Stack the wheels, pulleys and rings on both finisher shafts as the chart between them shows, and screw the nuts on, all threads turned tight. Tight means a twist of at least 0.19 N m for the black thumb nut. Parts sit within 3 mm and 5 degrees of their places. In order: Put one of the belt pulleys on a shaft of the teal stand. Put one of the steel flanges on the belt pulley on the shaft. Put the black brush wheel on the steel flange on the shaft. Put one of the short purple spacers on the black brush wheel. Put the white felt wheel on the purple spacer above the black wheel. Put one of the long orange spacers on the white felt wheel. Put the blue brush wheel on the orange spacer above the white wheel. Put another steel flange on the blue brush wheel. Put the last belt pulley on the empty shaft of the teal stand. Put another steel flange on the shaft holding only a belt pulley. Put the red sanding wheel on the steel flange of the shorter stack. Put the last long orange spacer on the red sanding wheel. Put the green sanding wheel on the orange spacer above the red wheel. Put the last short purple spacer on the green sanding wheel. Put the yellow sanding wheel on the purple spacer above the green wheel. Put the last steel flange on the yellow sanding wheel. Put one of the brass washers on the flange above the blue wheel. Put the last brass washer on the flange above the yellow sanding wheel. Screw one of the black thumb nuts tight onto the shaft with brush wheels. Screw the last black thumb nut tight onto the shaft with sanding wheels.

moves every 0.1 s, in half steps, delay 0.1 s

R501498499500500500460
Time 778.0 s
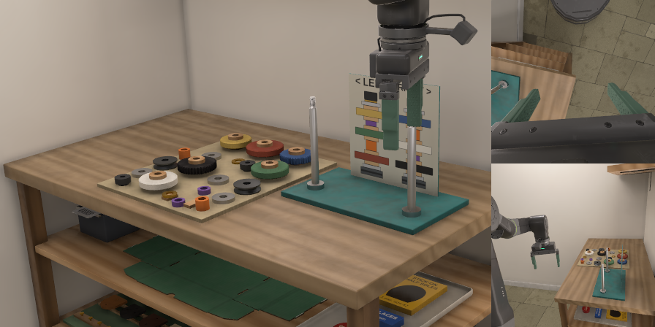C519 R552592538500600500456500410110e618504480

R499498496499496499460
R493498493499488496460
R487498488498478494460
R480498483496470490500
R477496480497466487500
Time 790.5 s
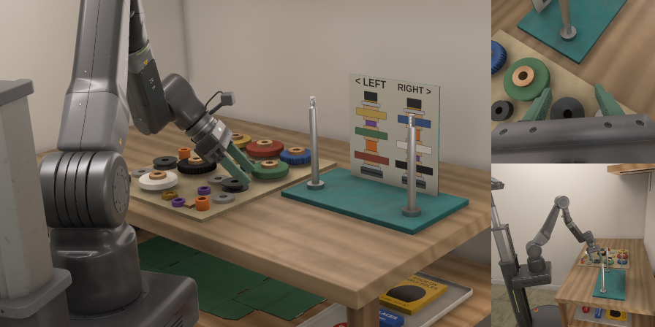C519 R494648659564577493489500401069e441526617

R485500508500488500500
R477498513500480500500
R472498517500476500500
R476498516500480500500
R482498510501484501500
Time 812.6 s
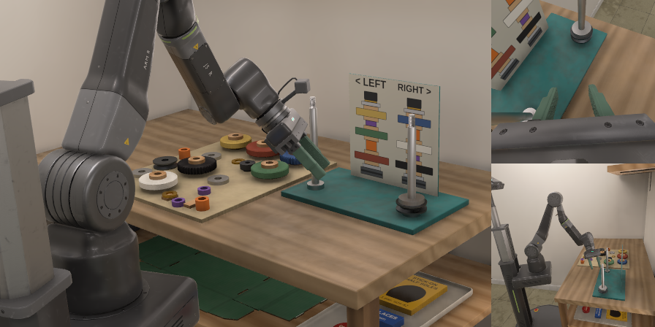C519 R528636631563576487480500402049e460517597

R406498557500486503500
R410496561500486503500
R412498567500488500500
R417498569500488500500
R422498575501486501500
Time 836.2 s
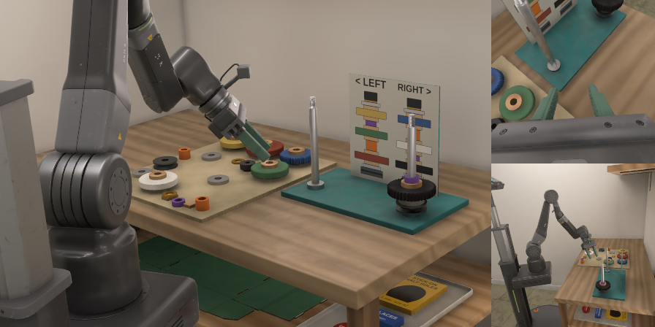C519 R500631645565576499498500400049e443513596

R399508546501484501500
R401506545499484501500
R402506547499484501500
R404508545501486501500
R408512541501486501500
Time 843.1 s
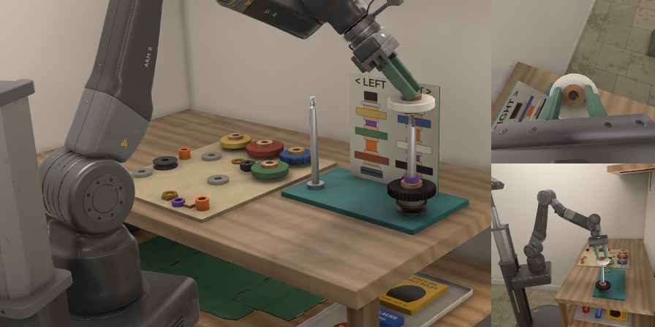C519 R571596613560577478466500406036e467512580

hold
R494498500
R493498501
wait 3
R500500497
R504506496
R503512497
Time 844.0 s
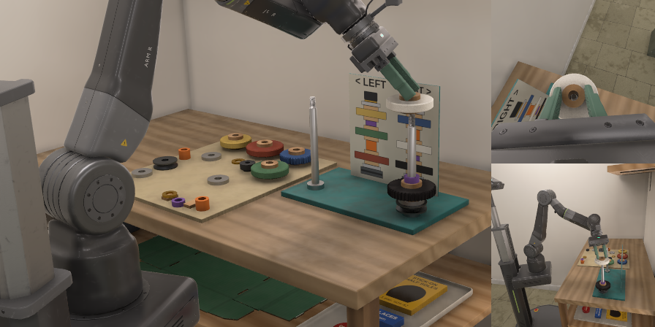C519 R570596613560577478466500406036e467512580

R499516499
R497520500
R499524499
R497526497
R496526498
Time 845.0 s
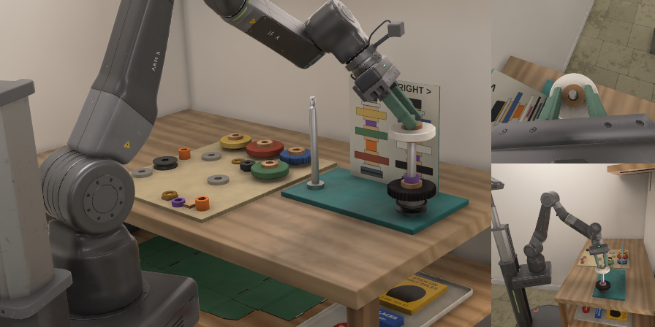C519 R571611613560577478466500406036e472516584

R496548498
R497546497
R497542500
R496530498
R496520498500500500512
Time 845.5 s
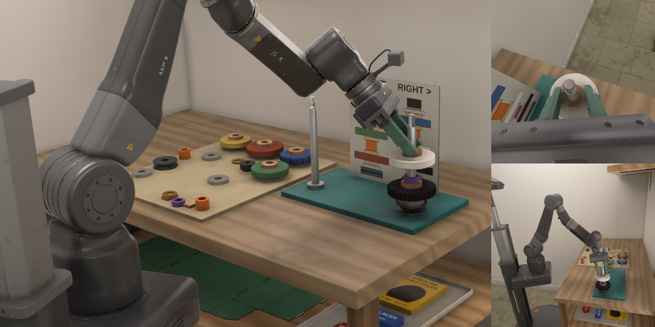C519 R571624613560577478466500406036e478520588

R499508499
R499502499
hold
R496498498
hold
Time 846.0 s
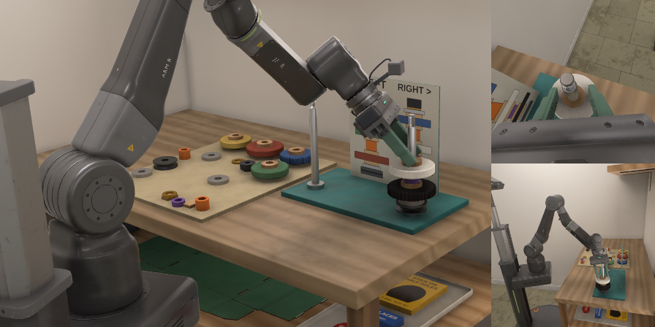C519 R571627613560577478466500406048e479521589

R497498500
hold
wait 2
R481486503
R461474510501500499491
R431472519
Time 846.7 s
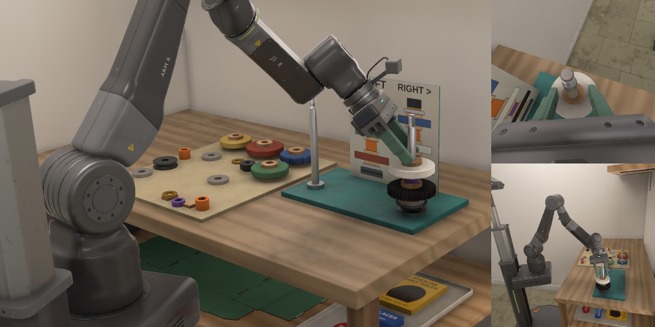C519 R569625613560577478466500406048e478520588

R406480524
R394490528
R391500525
R390508523499502501500
R390514523
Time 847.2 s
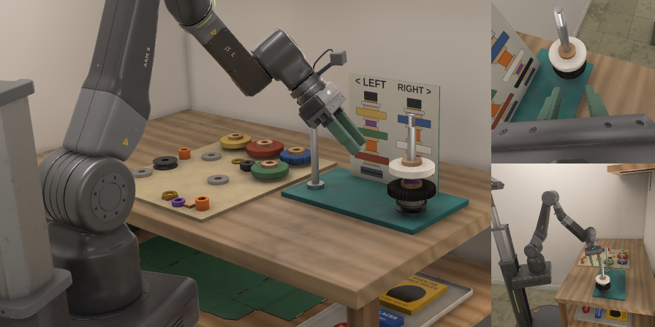C519 R544622620561576478466501406039e464514587

R391518522
R391522522
R391524522
R391524522
R392524523
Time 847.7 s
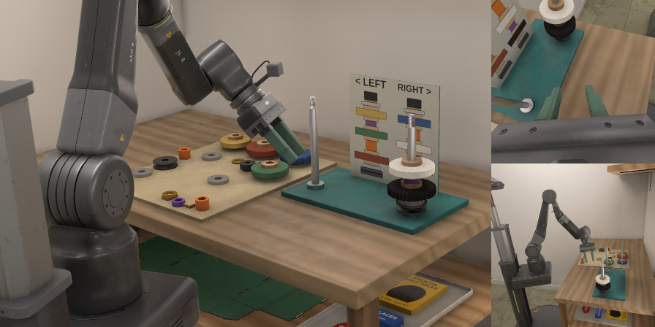C519 R515628626561576478465500406039e451512591

R394524522501502501500
R395526521
R401526521
R408528520
R414530518499502501500
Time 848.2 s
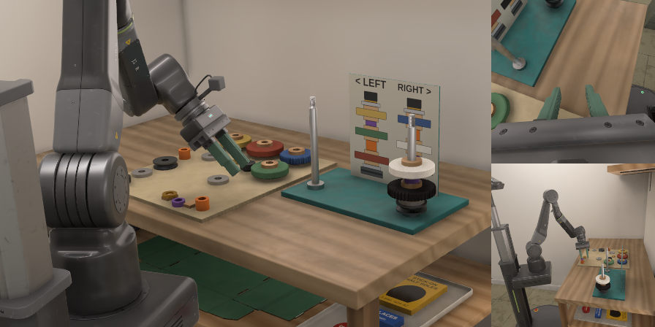C519 R488634632561576478465501406039e438513597

R423534515
R434540513
R457540509
R479538503
R494524500
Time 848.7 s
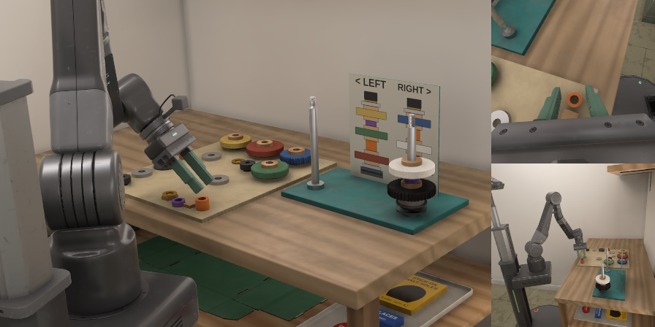C519 R471644636561576477464500407039e428518606

R499508499
hold
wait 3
R503500497
hold
hold
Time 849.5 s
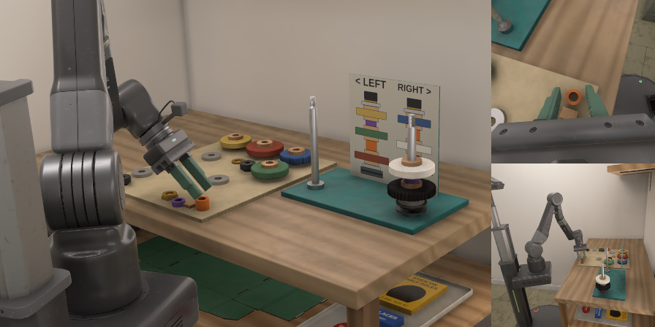C519 R471646636560576477464500407039e427520609

hold
R501508499
R501518499
R500524500
R499522499
R500518497
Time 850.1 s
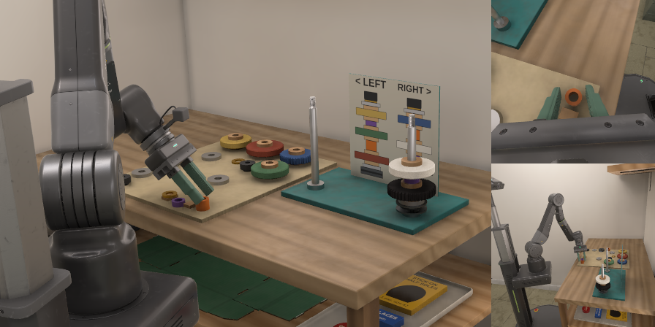C519 R471649636560576477464500407039e427522612

R501512499500500500478
R501506499
hold
R500500497
hold
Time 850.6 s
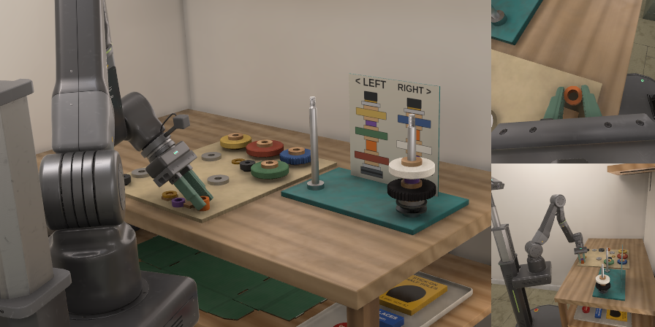C519 R471653636560576476464500407026e427524615

hold
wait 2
R503480497
R509456495
R533436489
R559426485
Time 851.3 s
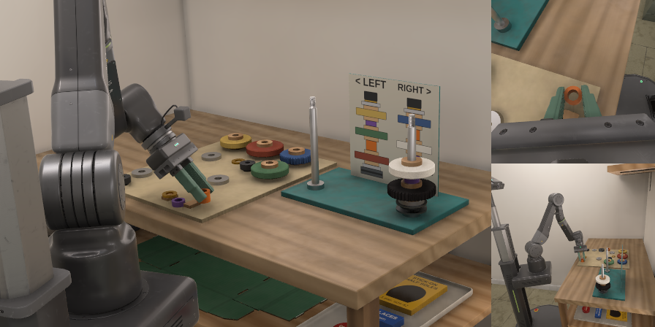C519 R473647635560576477464500407026e428521611

R579428481
R589436477
R595444474501498499500
R596448476
R599450476
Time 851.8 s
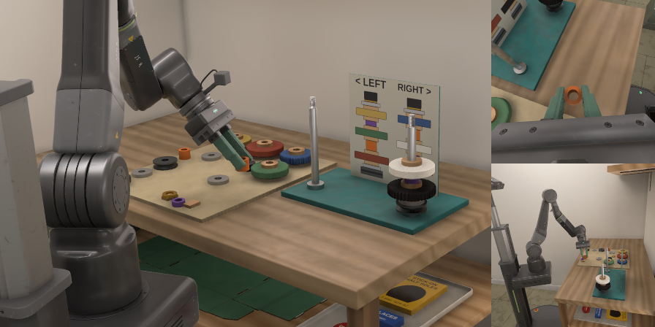C519 R495630630560577477464500407026e439512594

R599454476
R599454476
R599454476
R599454476
R599454476499498499500
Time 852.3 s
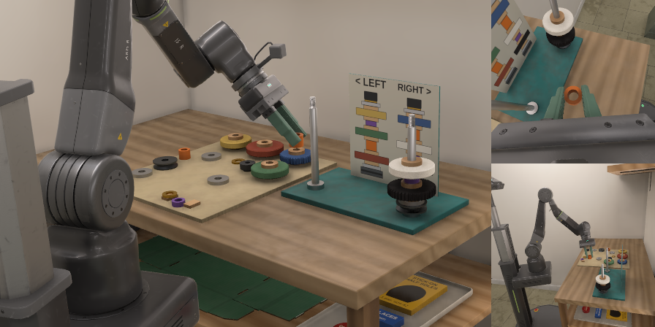C519 R522617624560577477464500407026e448509584

R599454476
R599454476
R596456476
R593460479
R589462480
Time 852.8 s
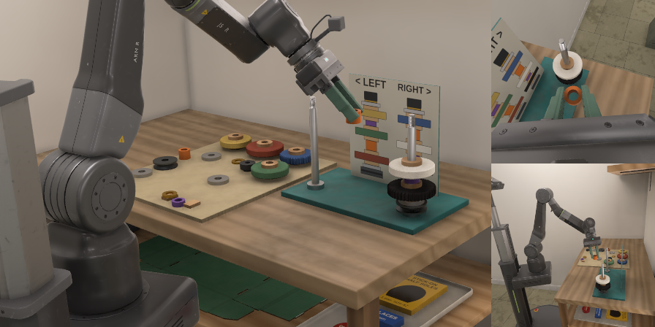C519 R548606618560577477465500406026e457509580

R586466480
R578474479501498499500
R568484483
R545500487
R522512494499500499500
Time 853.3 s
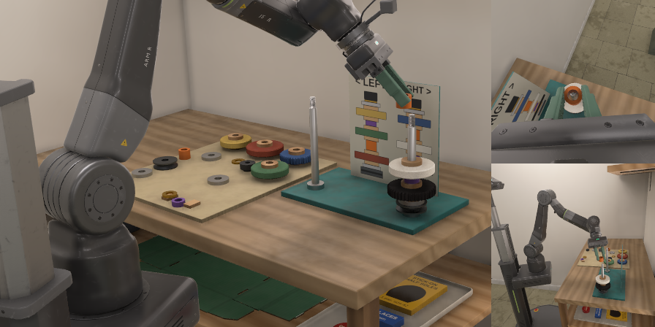C519 R569599613560577478466500406026e466512580

R504510499
R499504499
hold
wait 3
R494498500
R494496500
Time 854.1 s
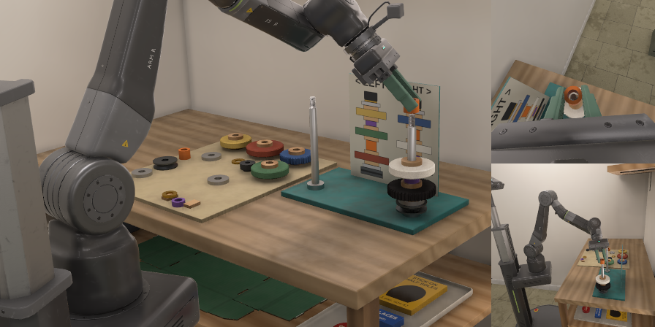C519 R571602613560577478466500406026e469513581

R494496500
hold
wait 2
R501502499
R503506497
R503512497
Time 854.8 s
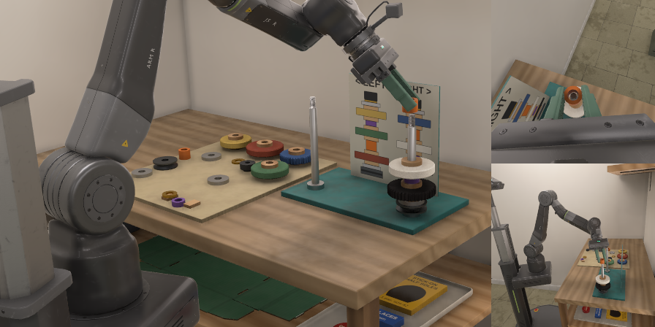C519 R571602613560577478466500406026e469513581

R499516499
R499520499
R497524500
R496526498
R496526498
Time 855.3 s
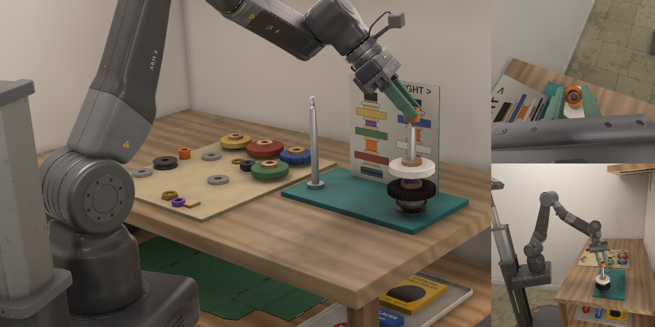C519 R572607613560577478466500406026e471515583

R499530499
R499536499
R499534499
R497528500
R496532498
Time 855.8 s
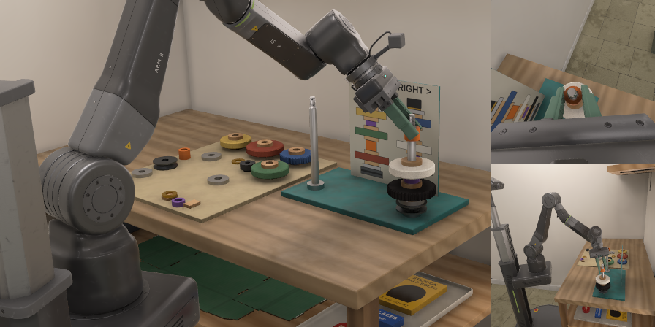C519 R572616613560577478466500406026e474517585

R496536498
R497530500
R499518499500500500512
R497510497
R497504500
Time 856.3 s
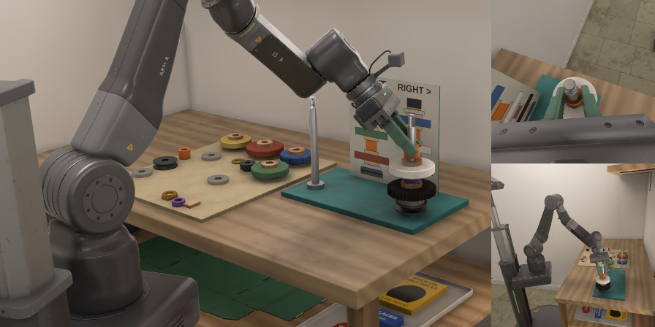C519 R572624613560577478466500406026e478520588

R497500500
hold
hold
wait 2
R483486505
R467472514501500499511
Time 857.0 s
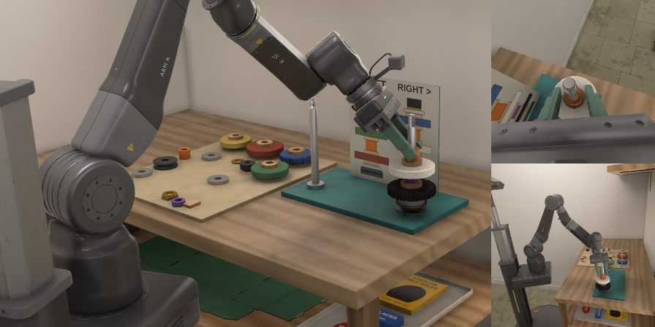C519 R571624613560577478466500406038e478520588

R450454531501498499500
R441444547
R440442564500496500500
R446444575500496500500
R453446579500494500500
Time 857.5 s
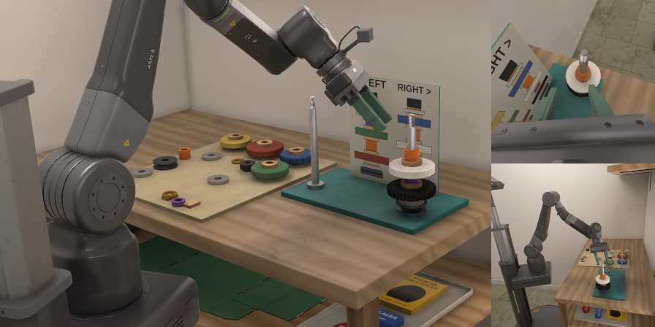C519 R558612625561576480468501405049e467515587

R454448584500494500500
R455454585500494500500
R456460589500494500500
R456472592500494500500
R453484595500494500500
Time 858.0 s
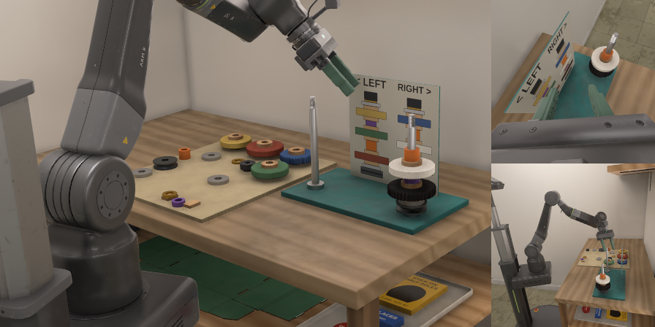C519 R546600648562576483473500404049e459515593

R453500595500492500500
R455512594500492500500
R456526592500494500500
R456536589501494501500
R460548584501494501500
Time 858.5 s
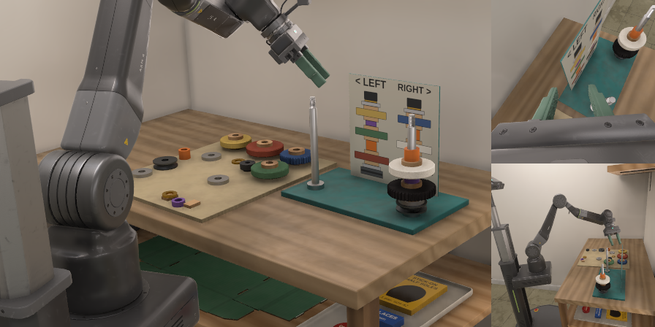C519 R534603674563576486479500402049e456522607

R464552577501494499500
R468560569501494499500
R470564559500494500500
R476566548
R481566539501496501500
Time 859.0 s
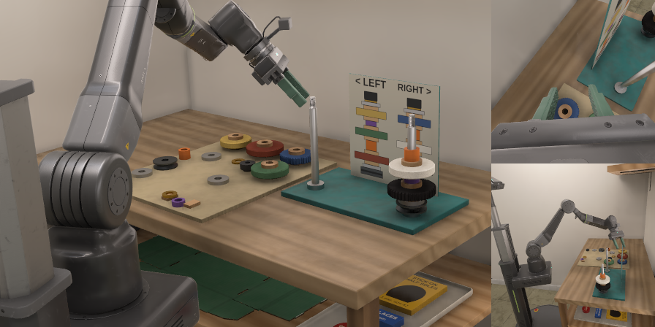C519 R525618693564576489484500401049e454534622

R486566529
R489566521
R492564515501498499500
R495560507
R497552503
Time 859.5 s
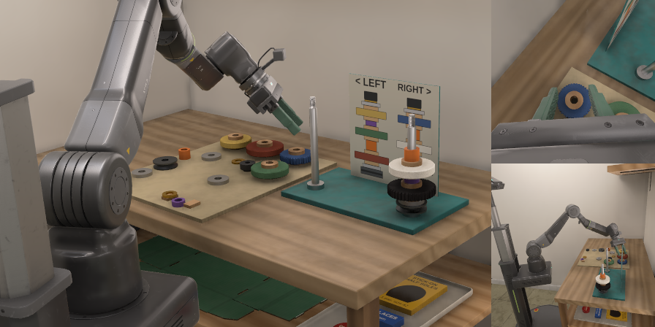C519 R522636700564576491486500401049e454544632

R499540499
R499522499
R500506497
hold
hold
hold
